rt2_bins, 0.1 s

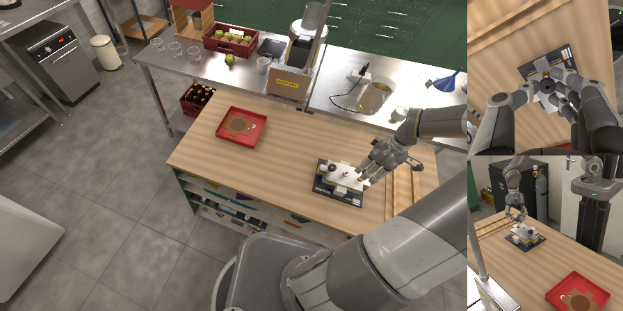R 543 -241 1001, 0 0 -100, -82 57 0, 27, tips 0 -21 175, 30 17 177, 0 29 180, -30 18 177. Base. Camera 8 175 1730, 53 14 -83, 26 -97 0

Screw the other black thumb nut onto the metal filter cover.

0 128 128 124 128 128 128 235 128 127 129 128 128 128 128 128 128 128 129 128 128 128 128
